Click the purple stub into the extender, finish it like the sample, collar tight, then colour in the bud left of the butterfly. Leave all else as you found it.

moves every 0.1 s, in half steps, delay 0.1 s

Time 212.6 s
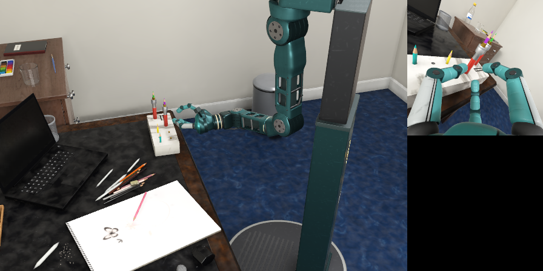C534 R470760672412510547547500588035t500474653i522513652m477513653e570730614

R461506523
R464504519
R468504516
R475502513
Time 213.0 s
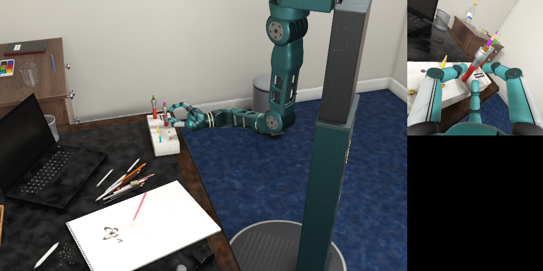C534 R461762677412510546546500589035t500474653i522513652m477513653e564731621

R482502509
R489502504
hold
hold
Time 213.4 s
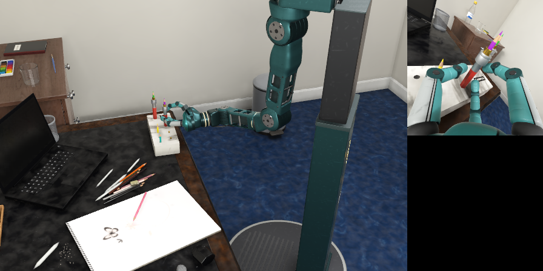C534 R458762678412511546546500589035t500474653i522513652m477513653e560731624

R502500500t500503500i499499501m503498500
Rt500509500i494496501m508495500
Rt500513500i490494501m511494500
Rt500511500i489494500m511494500
Rt500505497i494496496m506496496
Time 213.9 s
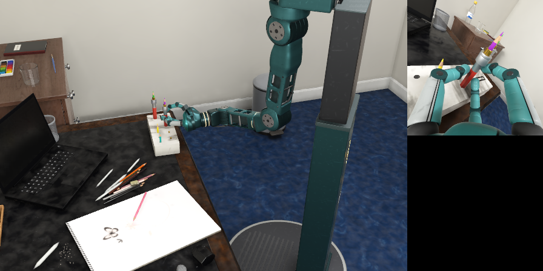C534 R458762678412511546546500589023t500481653i518510653m483510653e560731624

Rt500513491i485491488m516491488
Rt500520486i478487482m522487482
Rt500522487i481489486m519489486
Rt500526486i484490491m515491491
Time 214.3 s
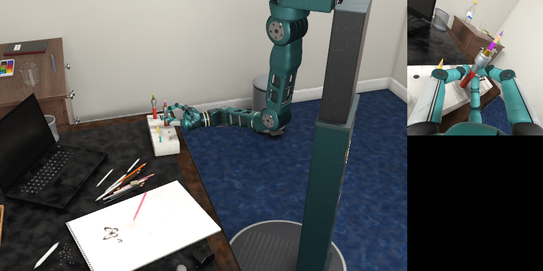C534 R458762678412511546546500589010t500480653i510506648m491505648e560731624

Rt500525487i484491490m516491489
hold
hold
hold
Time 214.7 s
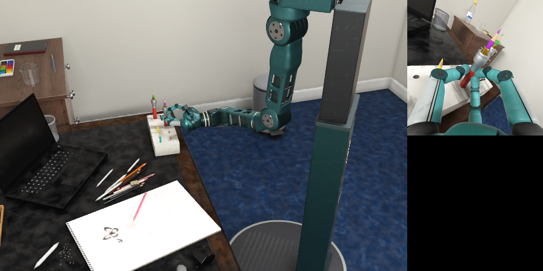C534 R458762678412511546546500589006t500480653i506504647m494504647e560731625

R500484500
R500470500
R500460500
R500458500
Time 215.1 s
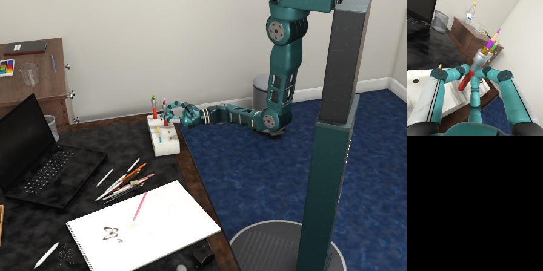C534 R458758678412511546546500589006t500480653i506504647m494504647e561731624

R500446500
R500436500
R497430493502498500500
R495430485504496499500
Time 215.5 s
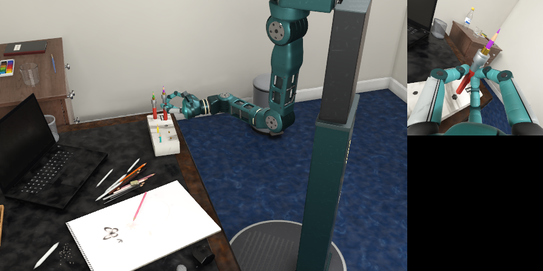C534 R458746678412511546546500589006t500480653i506504647m494504647e563731622

R488444467509490498500
R482462448511484496500
R475476428515480495500
R472484415520476492500
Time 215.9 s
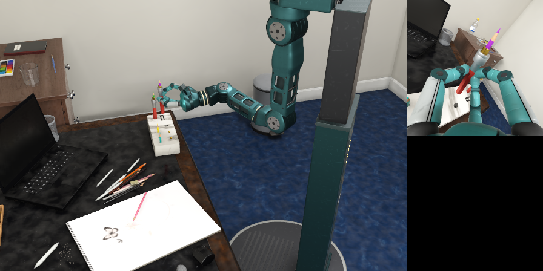C534 R455735669408510539538493592006t500480653i506504647m494504647e564731621

R467486400524472490500
R463482389526468491500
R460482384527466489500
R460482382527466489500
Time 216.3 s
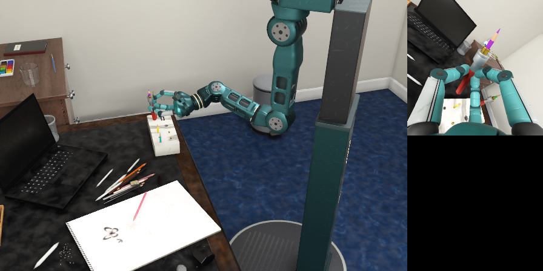C534 R447731646403512520517473595006t500480653i506503647m494504647e564731621

R458482382527466489500
R460482382527466489500
R460480382527466489500
R460480382527466489500
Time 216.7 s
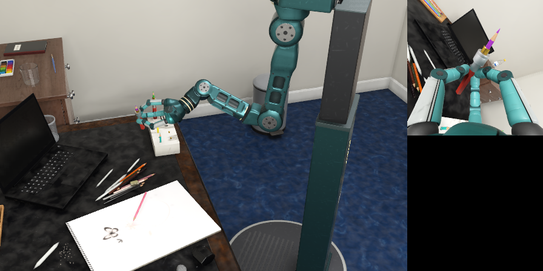C534 R438728620402518499491454588006t500480653i506503647m494504647e556731624

R458480384527466489500
R458480382527466487500
R460478384525466487500
R460478384525466489500
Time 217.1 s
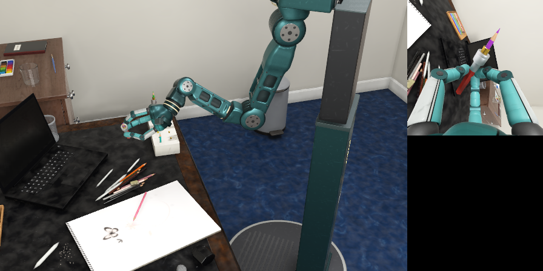C534 R430724597405527482469441574006t500480653i506503647m494504647e538727621

R458478382527466489500
R458476382527466489500
R458474382527466489500
R460476382527468489500
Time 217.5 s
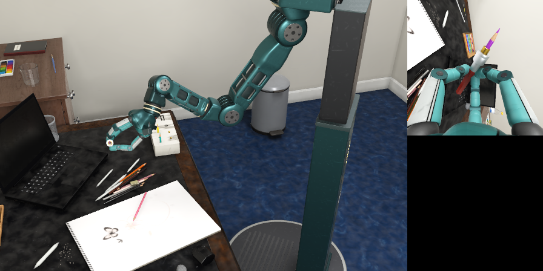C534 R420719567416542465446431547006t500480653i506503647m494504647e517717612

R462478391525470489500
R467480400522472490500
R471482417518476491500
R478486437514482492500
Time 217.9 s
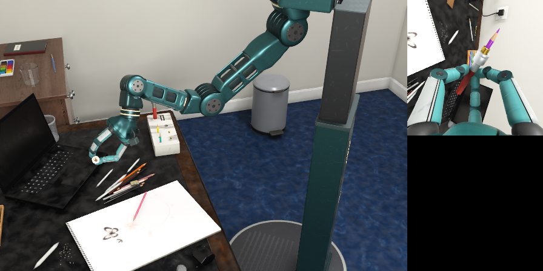C534 R412715544429555456433429521006t500480653i506503647m494504647e500698597

R488492467509490496500
hold
hold
hold
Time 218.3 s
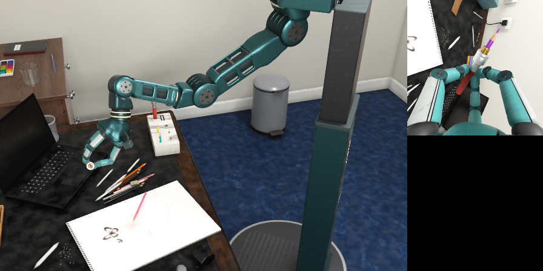C534 R410714537433559455430430513006t500480653i506503647m494504647e494686591

hold
hold
R500502500
R500510500e500512500
R500522500e500524500
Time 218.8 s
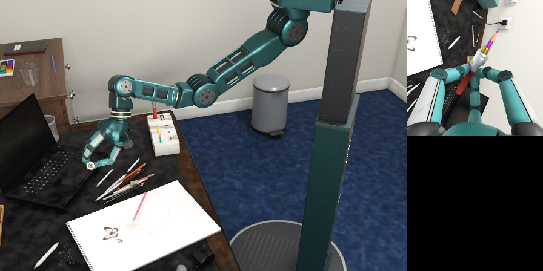C534 R410714537433559455430430513006t500480653i506503647m494504647e494686591

R500532500e500534500
R500540500e500540500
R500550500e502546502
R500554500e502548502
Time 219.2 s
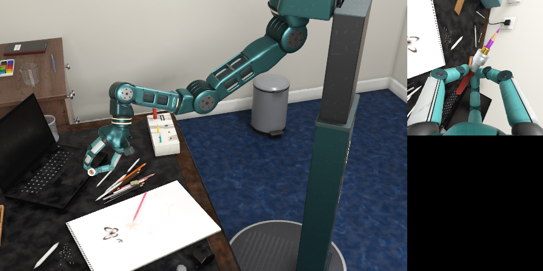C534 R410721537433559455430430513006t500480653i506503647m494504647e494693591

R502550500e502548502
R502544500e502544502
R500538500e500540500
R500538500e500540500
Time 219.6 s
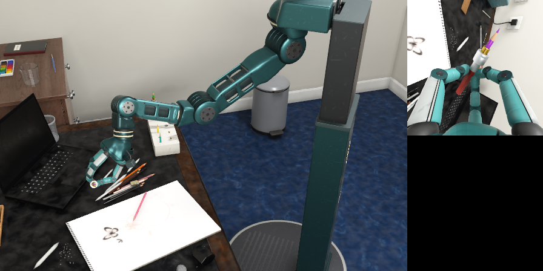C534 R410732537433559455430430513006t500480653i506503647m494504647e495703591

R500540500e500542502
R500542500e500542502
R500542500e500542502
R500540500e500542502
